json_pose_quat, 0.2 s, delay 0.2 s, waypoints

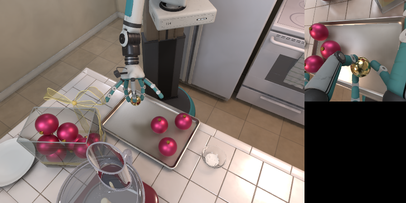R 538 -303 1049, 65 -10 -75, -75 9 -66, 51, tips 0 -3 143, 111 -36 129, 26 36 147, -30 43 146, -111 -36 129. Camera 1074 -345 1710, -60 13 -79, 23 97 -1
{"arm": {"position": [0.538, -0.303, 1.049], "rotation": [0.224, -0.619, 0.702, -0.270], "gripper": 0.051, "thumb": [0.000, -0.003, 0.143], "index": [0.111, -0.036, 0.129], "middle": [0.026, 0.036, 0.147], "ring": [-0.030, 0.043, 0.146], "little": [-0.111, -0.036, 0.129]}}

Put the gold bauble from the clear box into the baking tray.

{"arm": {"position": [0.538, -0.302, 1.007], "rotation": [0.225, -0.619, 0.702, -0.269], "gripper": 0.048, "thumb": [0.000, -0.002, 0.142], "index": [0.111, -0.036, 0.130], "middle": [0.025, 0.036, 0.147], "ring": [-0.029, 0.041, 0.145], "little": [-0.111, -0.036, 0.130]}}
